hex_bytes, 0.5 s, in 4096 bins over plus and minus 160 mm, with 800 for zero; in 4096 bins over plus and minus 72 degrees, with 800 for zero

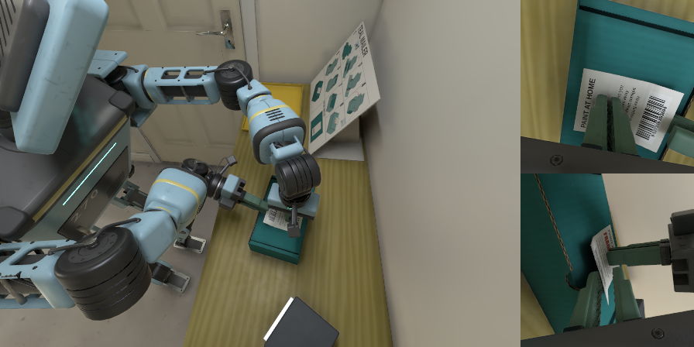R -21 573 271, 89 35 -30, 33 -94 -11, 14. L 50 585 245, 0 100 0, -95 0 32, 4. Base. Camera 668, -5 83 55, 100 5 0

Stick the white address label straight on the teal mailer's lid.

4CA94B6178C88017F38B67F792A6DE800800800F04800800800
